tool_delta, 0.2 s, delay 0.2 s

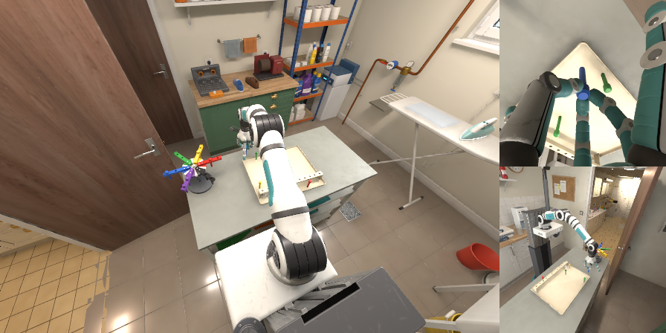R -24 774 788, 0 100 0, 98 0 21, 12, tips 0 -12 145, 98 -32 141, 8 12 145, -9 12 145, -97 -32 142. Base. Camera 933, 0 78 63, 100 0 0

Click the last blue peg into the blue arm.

R472403430500499504488t500521485i498501501m487482486r512484487l497499497 B500500500
